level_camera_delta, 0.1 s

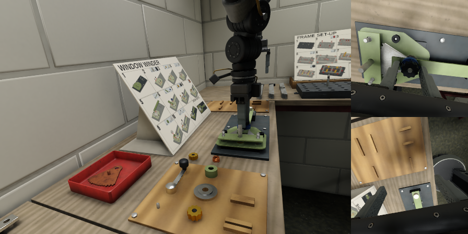R 316 93 850, 0 100 0, 91 0 -42, 100. L 186 208 567, 0 100 0, 51 0 86, 42. Base. Camera 1126, -3 29 96, 99 11 0

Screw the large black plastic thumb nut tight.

R500500500 L500500500500487500500
